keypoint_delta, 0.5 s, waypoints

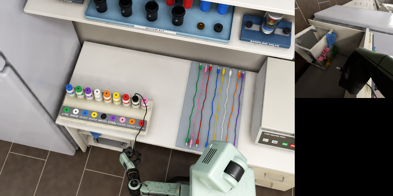R -103 1870 512, 44 45 78, -88 4 48, 0, tips 21 41 127, 25 67 129, 8 54 76, -14 51 67. Base. Camera 2530, -2 91 41, 100 2 0

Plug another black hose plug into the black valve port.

R426346516459474534465470524t505524487i505478486m500499500r500500500
